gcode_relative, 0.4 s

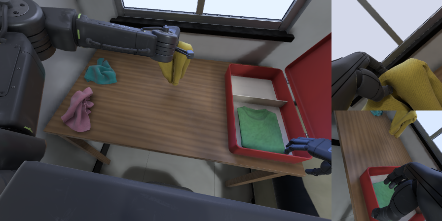R 279 -338 192, 0 1 -100, 77 64 0, 50, tips 12 8 104, 18 71 105, 3 70 105, -11 71 103, -23 73 92. L 632 66 263, 47 0 -88, -88 1 -47, 5, tips 8 -33 103, 18 -51 106, 4 -50 105, -10 -45 102, -23 -45 92. Base. Head 10 58. Camera 120 11 612, 52 9 -85, 17 -98 0

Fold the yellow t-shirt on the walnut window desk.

T1 G91 G1 X0.0 Y0.0 Z0.0 A0.0 B0.0 C0.0 S50.5
T2 G91 G1 X46.2 Y10.0 Z-18.5 A-0.3 B-6.5 C0.0 S0.0
